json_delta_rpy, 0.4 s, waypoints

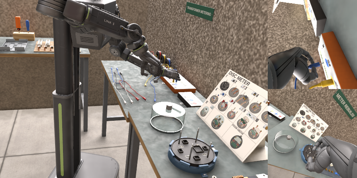R 396 -343 352, 0 0 -100, 98 17 0, 12, tips 14 22 91, 14 57 92, 5 37 62, -8 34 55, -18 33 50. L 547 410 76, 53 70 -48, -84 51 -19, 3, tips 14 -26 91, 17 -45 92, 5 -38 52, -8 -36 47, -19 -35 43. Base. Camera 454 -1341 731, -11 91 -40, 98 16 8

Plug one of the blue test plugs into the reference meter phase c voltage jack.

{"right": {"position": {"x": -0.1, "y": 0.0, "z": 0.1}, "thumb": {"thumb_x": 0.1, "thumb_y": -0.8, "thumb_z": -0.1}, "index": {"index_x": 0.7, "index_y": 0.0, "index_z": -0.1}, "middle": {"middle_x": 0.0, "middle_y": 0.0, "middle_z": 0.1}, "ring": {"ring_x": 0.0, "ring_y": -0.1, "ring_z": 0.0}, "little": {"little_x": 0.1, "little_y": 0.0, "little_z": 0.1}}, "left": {"position": {"x": -0.1, "y": 1.3, "z": -3.1}, "grip": 0.00, "thumb": {"thumb_x": 2.0, "thumb_y": -9.0, "thumb_z": -4.0}, "index": {"index_x": 0.2, "index_y": 8.0, "index_z": -5.0}, "middle": {"middle_x": 0.0, "middle_y": 0.0, "middle_z": -0.1}, "ring": {"ring_x": -0.1, "ring_y": -0.1, "ring_z": -0.3}, "little": {"little_x": 0.5, "little_y": -0.2, "little_z": 0.7}}, "base": {"forward": 0.0, "left": 0.1, "turn_left": 0.0}}
